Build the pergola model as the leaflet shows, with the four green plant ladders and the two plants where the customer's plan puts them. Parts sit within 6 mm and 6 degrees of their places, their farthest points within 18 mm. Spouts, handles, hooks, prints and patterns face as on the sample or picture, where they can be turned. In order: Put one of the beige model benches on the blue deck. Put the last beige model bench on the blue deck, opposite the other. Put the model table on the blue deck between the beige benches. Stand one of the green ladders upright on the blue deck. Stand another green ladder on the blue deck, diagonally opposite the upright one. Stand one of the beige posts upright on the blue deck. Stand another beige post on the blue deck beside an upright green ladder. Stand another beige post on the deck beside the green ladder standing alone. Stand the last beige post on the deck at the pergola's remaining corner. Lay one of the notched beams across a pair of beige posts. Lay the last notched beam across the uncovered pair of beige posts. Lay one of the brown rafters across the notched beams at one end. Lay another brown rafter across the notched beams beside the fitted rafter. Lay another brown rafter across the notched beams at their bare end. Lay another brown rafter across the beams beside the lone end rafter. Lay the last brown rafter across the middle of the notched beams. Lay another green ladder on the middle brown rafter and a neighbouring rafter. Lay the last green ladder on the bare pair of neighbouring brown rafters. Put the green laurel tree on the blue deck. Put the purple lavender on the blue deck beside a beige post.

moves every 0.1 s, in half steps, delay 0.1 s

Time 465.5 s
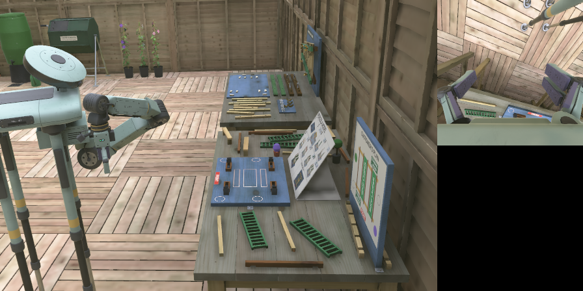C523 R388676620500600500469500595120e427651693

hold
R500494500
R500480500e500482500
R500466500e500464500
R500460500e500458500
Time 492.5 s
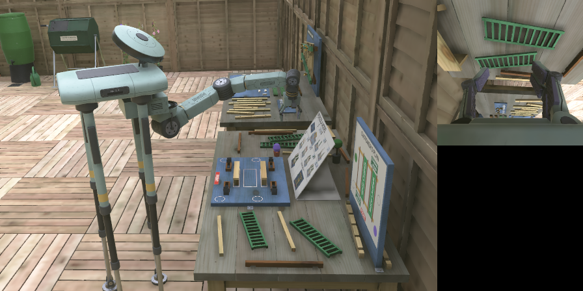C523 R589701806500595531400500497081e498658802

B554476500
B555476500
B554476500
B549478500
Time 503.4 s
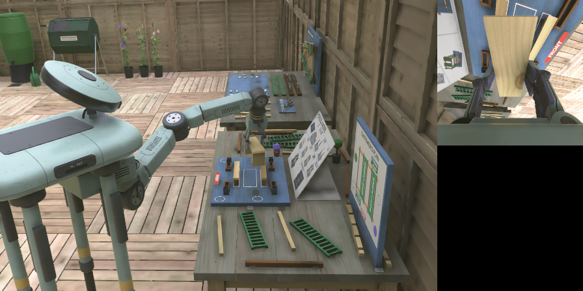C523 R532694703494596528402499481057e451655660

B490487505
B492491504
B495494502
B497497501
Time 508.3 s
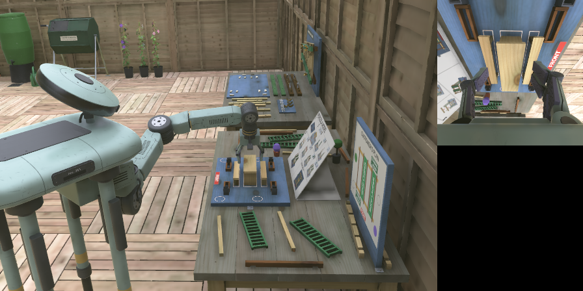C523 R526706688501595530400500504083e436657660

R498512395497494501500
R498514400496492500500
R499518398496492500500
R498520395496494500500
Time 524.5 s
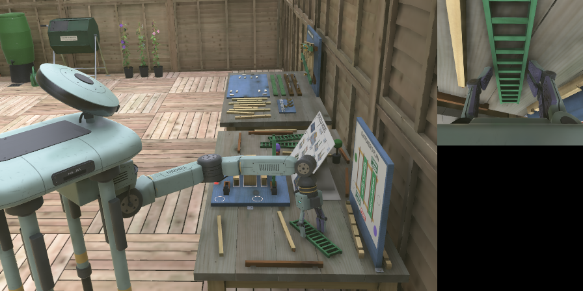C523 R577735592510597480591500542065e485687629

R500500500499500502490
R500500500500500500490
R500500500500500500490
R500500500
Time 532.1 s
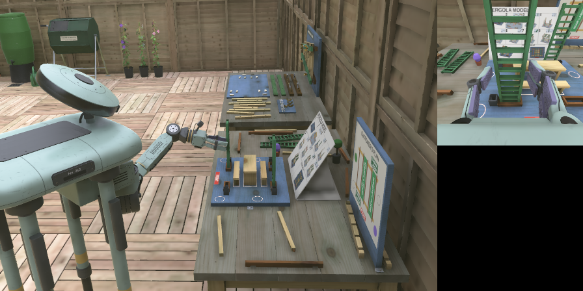C523 R497703730597522494494500400072e393720662

hold
hold
hold
hold
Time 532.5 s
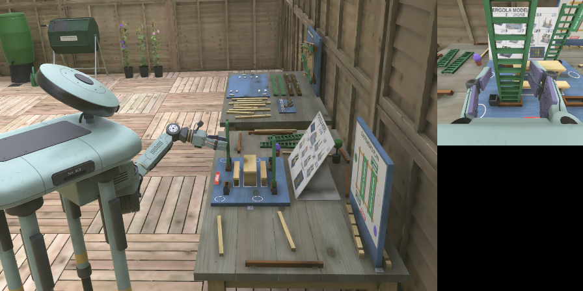C523 R497703730597522494494500400072e393720662

hold
hold
R488498500
R474494501
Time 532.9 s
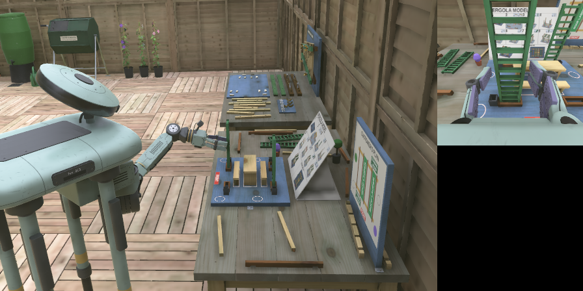C523 R497703730597522494494500400072e393720662

R463484500
R459478491499502502466
R465482464499508509500
R474488437502514517500
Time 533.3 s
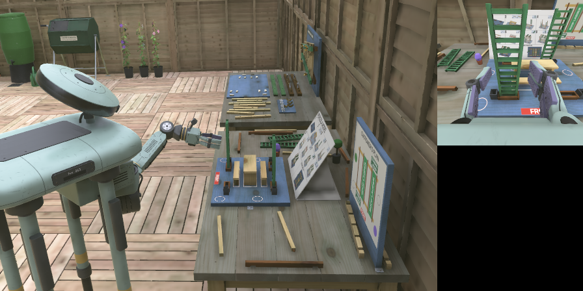C523 R489699729597523493493500400071e388719661

R478492418503520523500
R476496410504524525500
R479502407505526528500
R485504409506526526500
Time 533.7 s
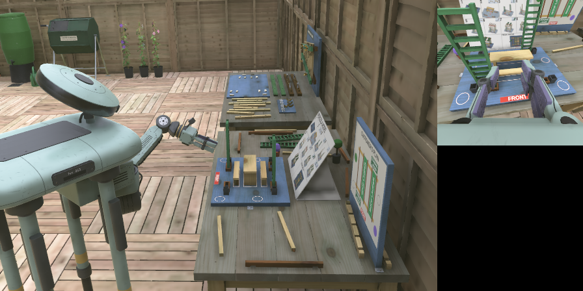C523 R484698710589540480478501402040e380716659

R498508407506526526500
R508510405507526527500
R520510408510526527500
R530512411511526525500
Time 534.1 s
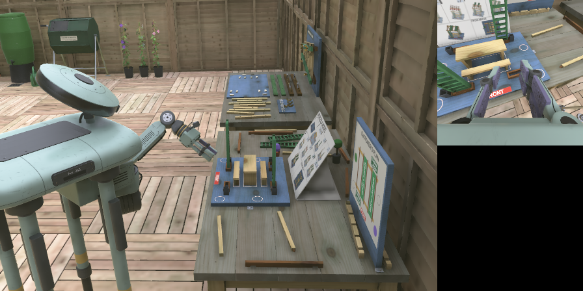C523 R484700690575558468460500408038e377710660

R540514419512526523500
R548516419514526524500
R550516425514524524500
R553516427515524522500
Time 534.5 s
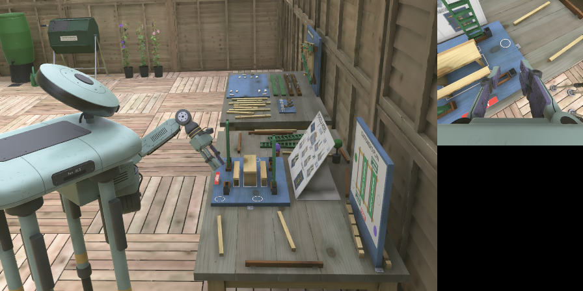C523 R493703672556574462444500417038e384702664

R556516431516524521500
R556514431517524519500
R557514429519524520500
R556516431520524518500
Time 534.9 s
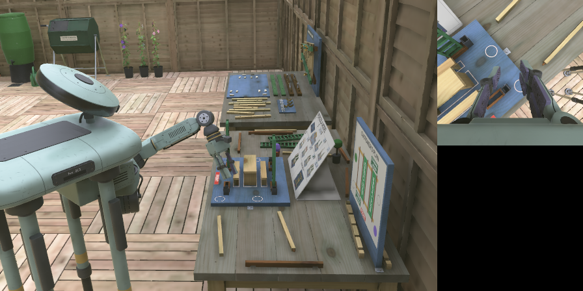C523 R505706656536586464429500429038e399692668

R556516431521524516500
R556514431521524516500
R559514430523524516500
R558516432522524515500
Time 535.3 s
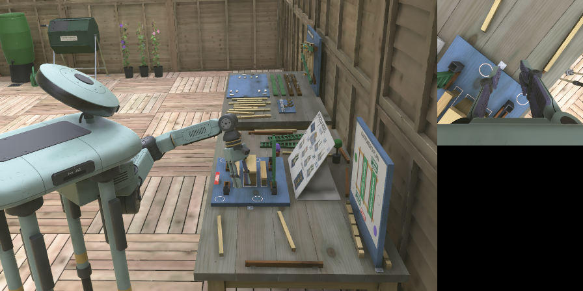C523 R517710641518595474417500444038e419682669

R556516431523524513500
R556514431524524511500
R558514432525524509500
R559514430525524509500
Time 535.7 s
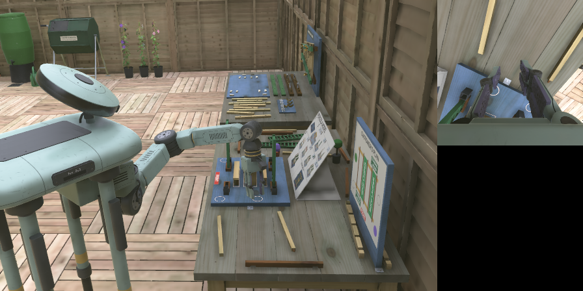C523 R530713625504599489408500460038e441674662

R558514432526524508500
R557514433527524506500
R558516432527524506500e592486428
R557518433525522505500e584494426
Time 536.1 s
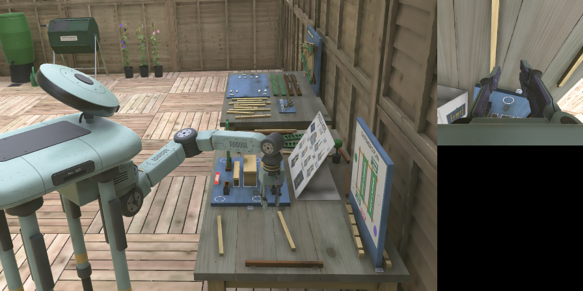C523 R543716610498600509403500478038e463668649

R555524437521518503500
R545526445516514500500
R529524466510508499500
R512522486
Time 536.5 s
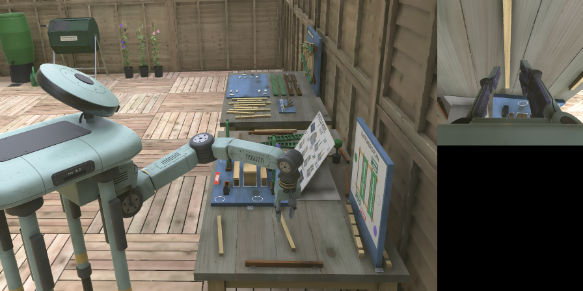C523 R553722597497597524400499490038e479667633

R504514498
hold
R500502500
hold
hold
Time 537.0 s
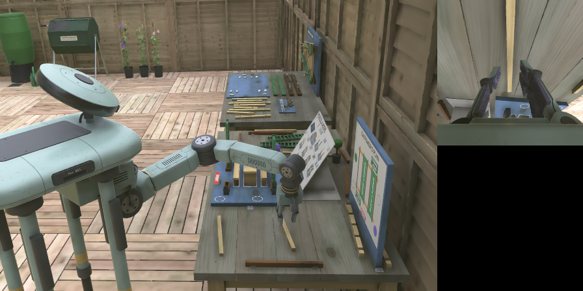C523 R554724596498597525400500491038e481669631

R500500500
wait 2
R500512500
R500524500
R500536500
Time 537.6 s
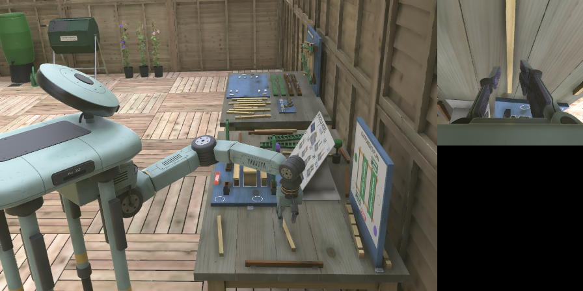C523 R554726596498597524400500491038e481669632

R500542500
R500536500498502499500
R500524500498502499462
R500512500500500500500
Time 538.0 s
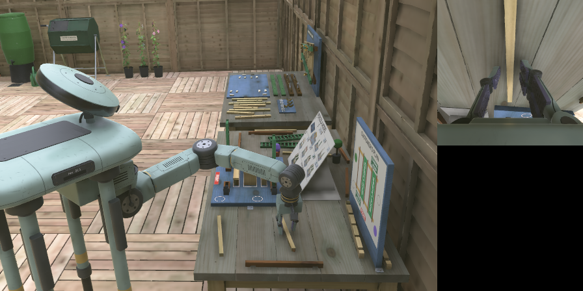C523 R554734596498597524400500491038e481673633

hold
R500502500
hold
R500500500
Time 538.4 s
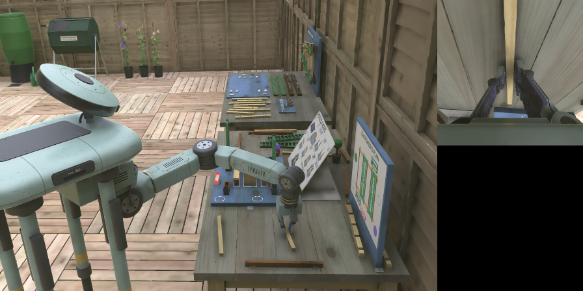C523 R554735596498597524400500491014e481674633

hold
hold
R500486500
R499472502
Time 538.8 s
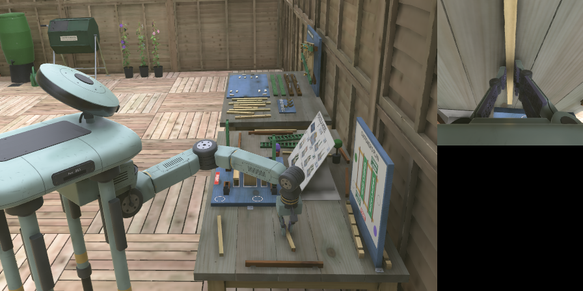C523 R554735596498597524400500491014e481674633

R493458508497496501500
R484450516493492500500
R476454526483486497500
R469464533477480496500
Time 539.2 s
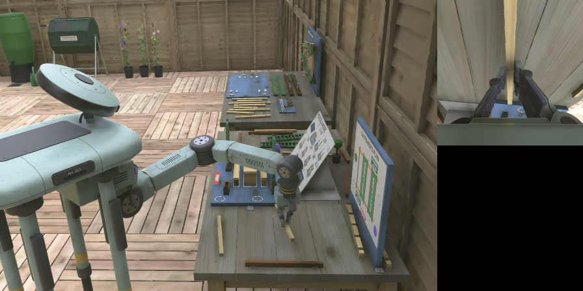C523 R552725598497598520401500487014e479670634

R467472537475476495500
R467474537473476494500
R465474537473476494500
R465474537473476491500
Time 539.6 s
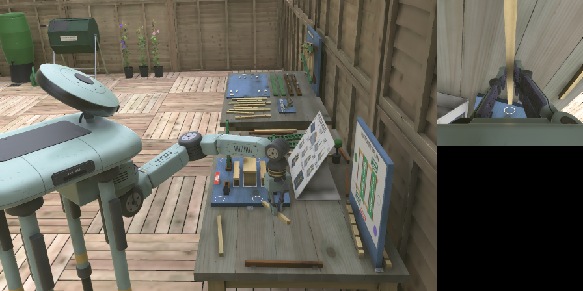C523 R545719606500600500405500469014e467671647

R466476538474474490500
R466476538475474488500e429532547
R466476538476476489500e428532542
R466476538476476486500
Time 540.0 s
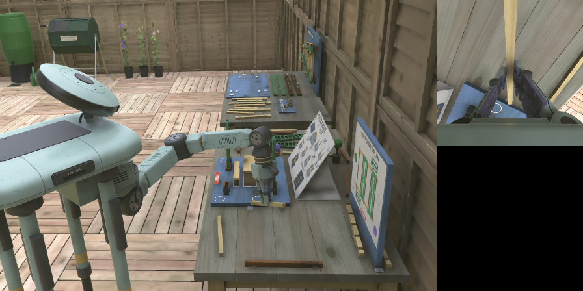C523 R537713615511598481413501451014e452675658

R466476538478476485500
R466474538478476485500
R466474538478476483500
R466476538479476481500
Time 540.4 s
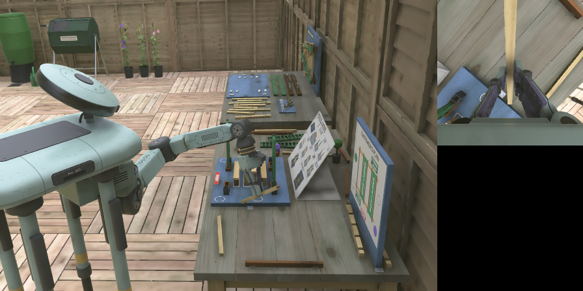C523 R530708623527591469423500436014e434682666

R465476540480476482500
R468474539480476482500
R468476539481476480500
R468476539484476479500
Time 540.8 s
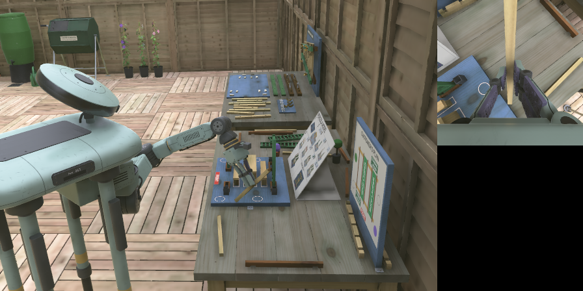C523 R523702632546580462437500422014e416691669

R466474543485476478500
R465476540486476476500
R467476541486476476500
R466478543488476477500
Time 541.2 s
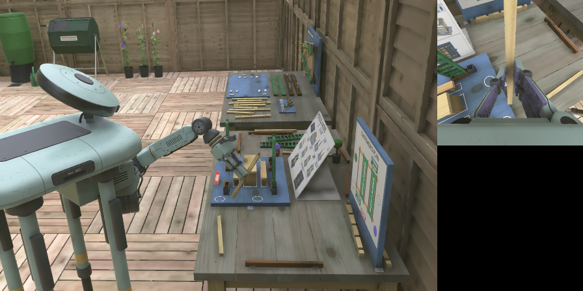C523 R515697641566566465453500412014e399701668

R466478543489476475500
R464480542492474474500
R463480544492474474500
R466482543492476474500
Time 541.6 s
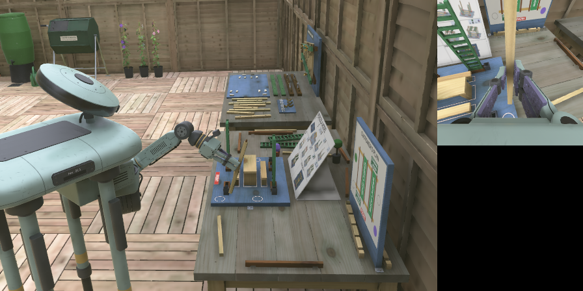C523 R507692651583549475471500404014e384712662

R465488545494476474500
R462492545496478475500
R459498548497480477500
R459506548499482481500
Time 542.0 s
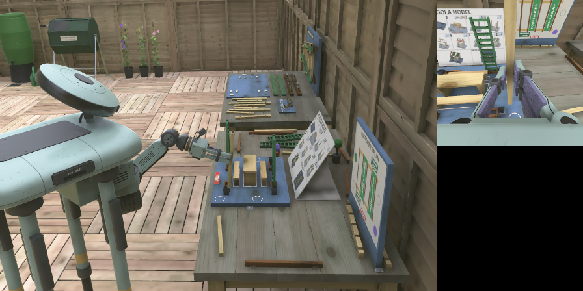C523 R499689661595531489488500401014e374726653

R474514533500490488500
R488516516
R497512505
R497506501
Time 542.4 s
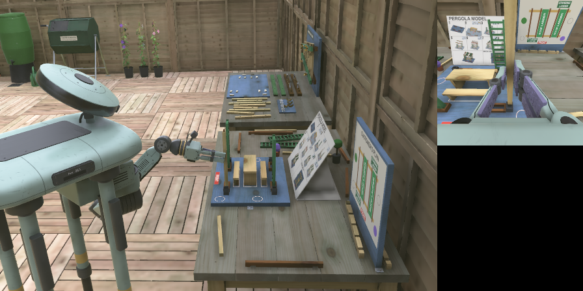C523 R494692667597523495495500400014e371735645

hold
R500500500
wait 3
R500504500
R500508500
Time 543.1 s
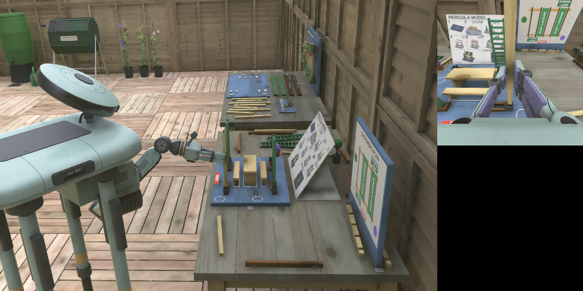C523 R494692667597524495495500400014e371736645

R499510502
R499512502
R500514500499500502500
R500518500
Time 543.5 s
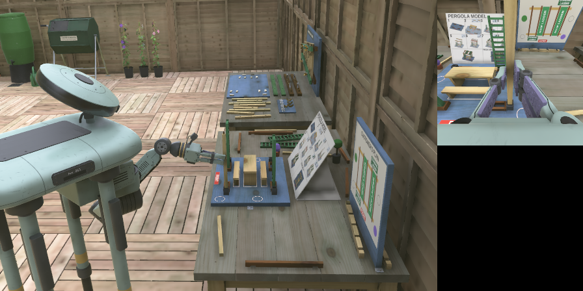C523 R494694668597524495495500400014e371737643

R500520500
R500522500
R503524499501500503500
R503524499
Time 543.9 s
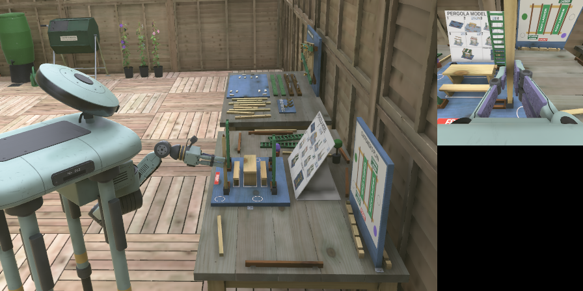C523 R494698667597523495495500400014e371740641

R502522501
R502516501
hold
hold
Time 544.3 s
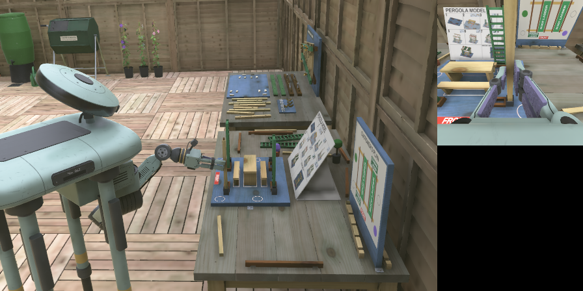C523 R494701667597524495495500400014e371742639

hold
R502510501
R502514501
R502516501
R502514501
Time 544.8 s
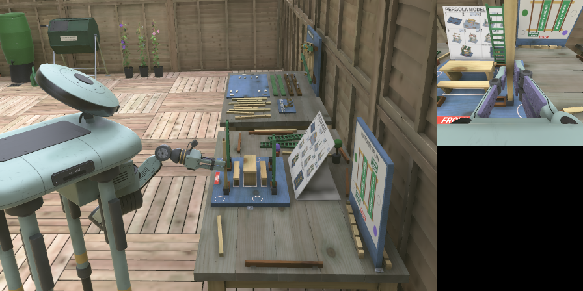C523 R494702667597524495495500400014e371743639

hold
hold
R502506501
R502502501501500503519
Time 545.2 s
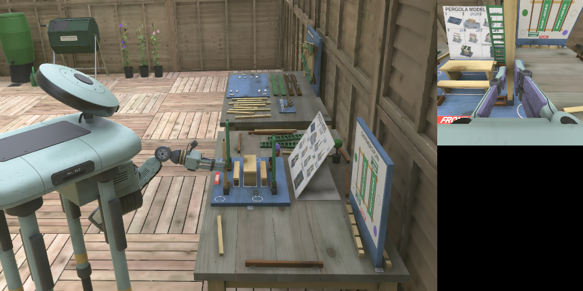C523 R494702667597523495495500400014e371743638

hold
hold
hold
hold
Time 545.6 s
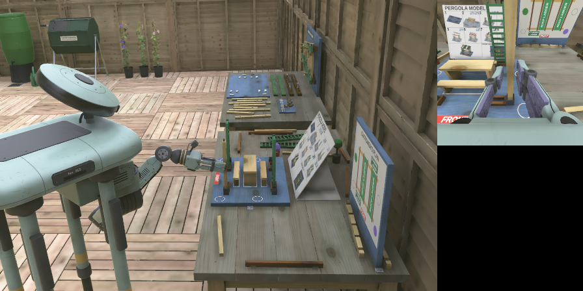C523 R494702668597524495495500400030e371743639

hold
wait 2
R488496500
R476494498
R467494486494502503500
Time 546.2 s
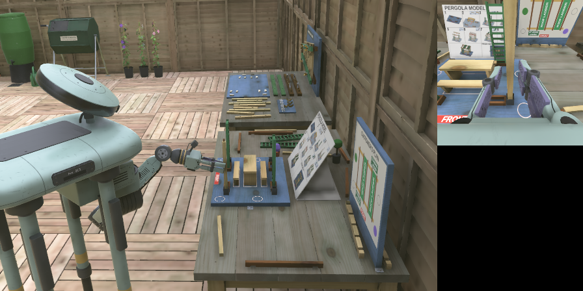C523 R493702668597524495495500400033e370743639

R462494469487504506506
R471498446481504510500
R482504427475506516500
R487508419471508518500
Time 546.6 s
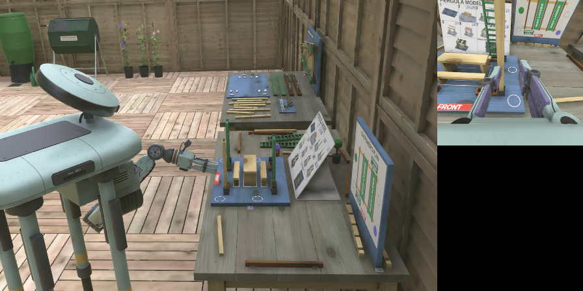C523 R486701661596528491493491401037e365742636

R487510419470506520500e488484505
R487512426472504521500e489480507
R489512431473504524500e488472514
R490512437473504524500e490466517
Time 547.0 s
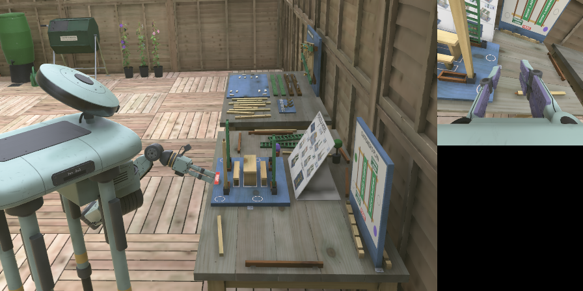C523 R483703643590539480492469405039e362738636

R492512445473502524500
R495512449474500525500
R498512455476500526500
R502512457475498527500
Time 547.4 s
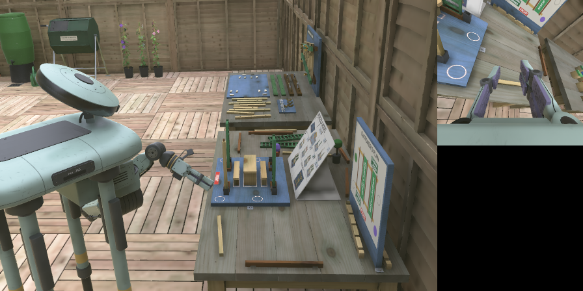C523 R481706631582550471499450413039e360731641

R503512463477496528500
R502514464480494528500
R501514466481492529500
R500512468481492529500
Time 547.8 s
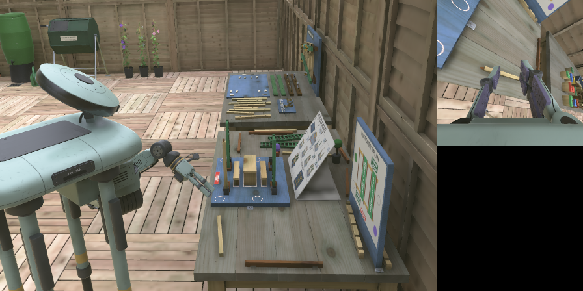C523 R481709622571560463514437424039e362720648

R500512468482492527500
R497514468484490528500
R496514470485488530500
R495512472487486531500
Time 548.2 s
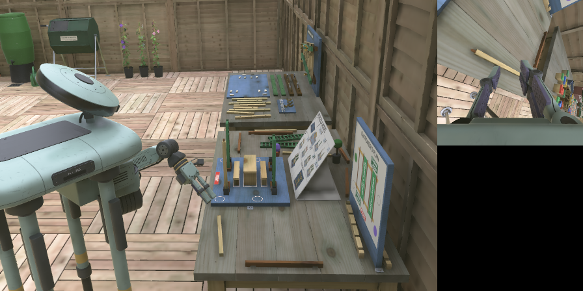C523 R481712615559570459534433434039e365709654

R494512471489486531500
R493512473490484529500
R492510474490484529500
R491510476492482530500
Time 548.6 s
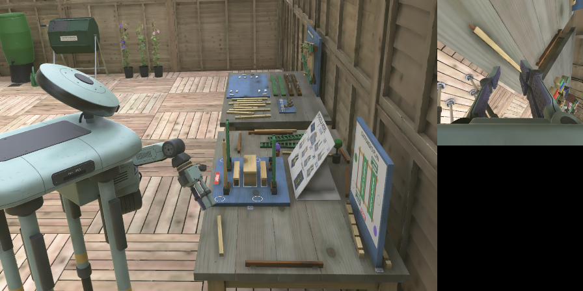C523 R480714608546579459556438445039e370697659

R492512477494482531500
R494510478495480529500
R497508482496480528500e534452513
R500508484498480527500e541452512
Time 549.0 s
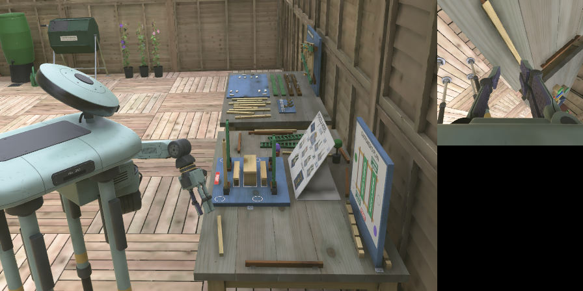C523 R478717603533586461576451458039e377684663

R507508488498478527500
R515506490501476526500
R518506492501476526500
R524506495504476525500
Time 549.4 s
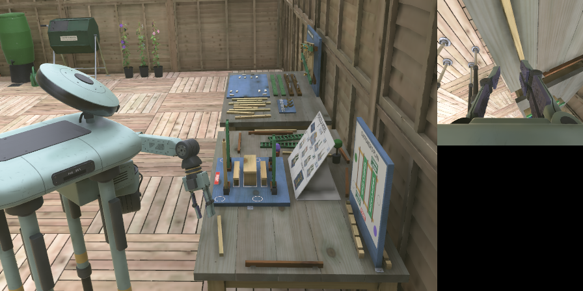C523 R479718600521591465591468472039e387672665

R529504498505476524500
R533502498505474524500
R538504499506474522500e575472497
R535508499508478518500e572496502
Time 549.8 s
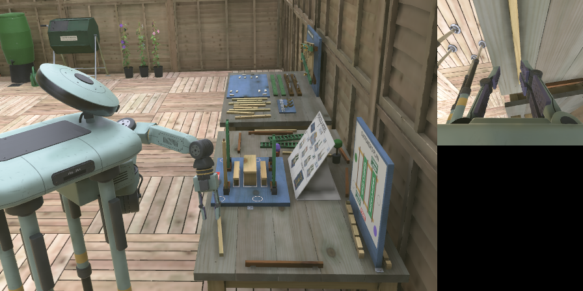C523 R485719599509595471599488490039e403659664

R530512501507480516500e560496500
R518518501504488509500
R507520500501496503500
R500514500
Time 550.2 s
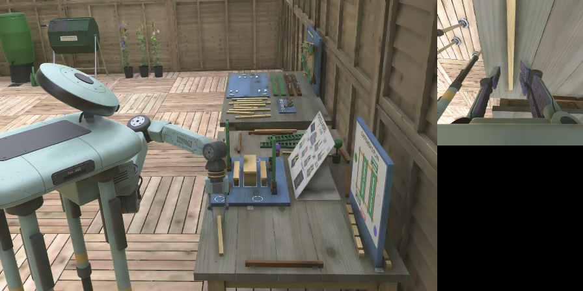C523 R492722599501597476600500504039e416658664

R500508500
hold
hold
hold
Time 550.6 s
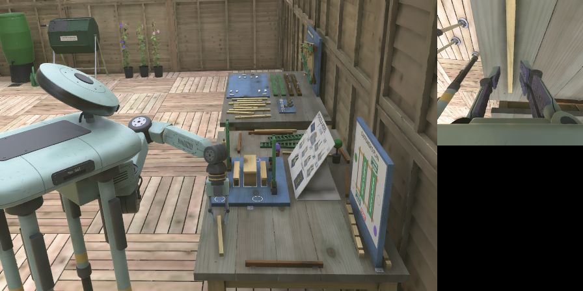C523 R492724599501597476600500504039e416658664

R500510500
R500524500
R501538498
R500542500
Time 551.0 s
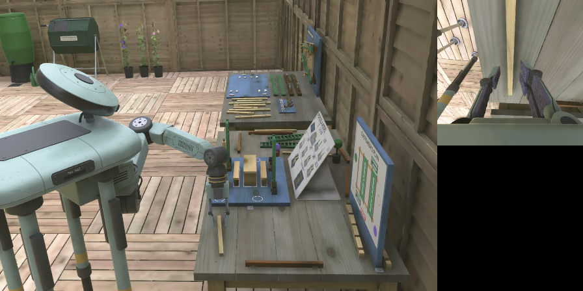C523 R492728599501597476600500504039e417659664

R500534500
R500522500500500500461
R500514500
hold
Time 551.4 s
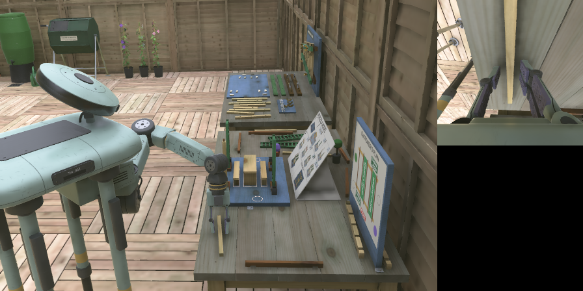C523 R492735599501597475600500504037e418662665

hold
hold
hold
hold
